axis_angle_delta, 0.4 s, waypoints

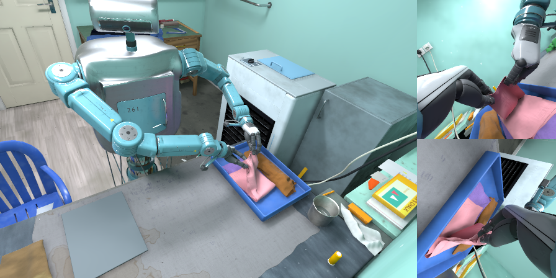R 469 306 103, 71 54 -45, -69 65 -31, 0, tips 11 42 124, 23 47 125, 1 51 127. L 434 382 120, 66 -19 -73, -72 13 -69, 0, tips 15 -38 125, 21 -50 126, 4 -48 125. Base. Camera 945 -253 814, -62 46 -64, 53 84 9

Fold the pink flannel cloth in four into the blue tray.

right position: 0.4 -0.1 0.5; rotation: 0.39 0.39 -0.83 1.3; thumb: 0.6 2.4 -1.0; index: -0.4 -1.4 -0.7; middle: 0.4 -1.2 -0.7
left position: 0.5 0.1 0.6; rotation: 0.28 0.74 -0.61 0.2; thumb: 0.3 -2.8 -1.2; index: -0.2 1.9 -0.9; middle: 0.1 0.8 -0.4
base: 0.0 0.0 0.0
